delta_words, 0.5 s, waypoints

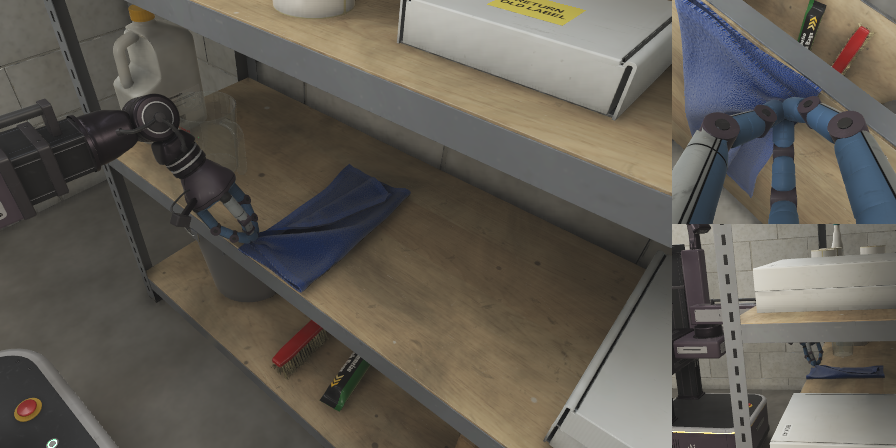R -147 618 663, 52 85 -10, -57 43 70, 1, tips 0 -7 147, 8 2 147, -10 5 148. Camera 1176, 1 67 74, 100 -1 0

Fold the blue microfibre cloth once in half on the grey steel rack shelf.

R right 14 up 42 near 11 tipnear 7 cw 1 tipright 14 close 1t500511494i487495492m516491491
